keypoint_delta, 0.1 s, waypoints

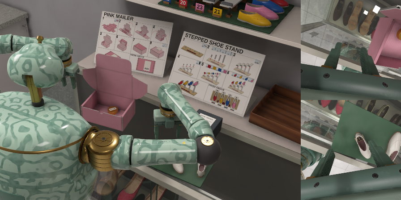R 87 986 1086, 0 100 1, 99 0 10, 75. L -356 964 1400, 4 100 8, 93 -1 -37, 40. Base. Camera 1105, 1 60 80, 100 -2 0

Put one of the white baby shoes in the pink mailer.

R539506442502500482496501513 L500501499499499501499499501 B500500500
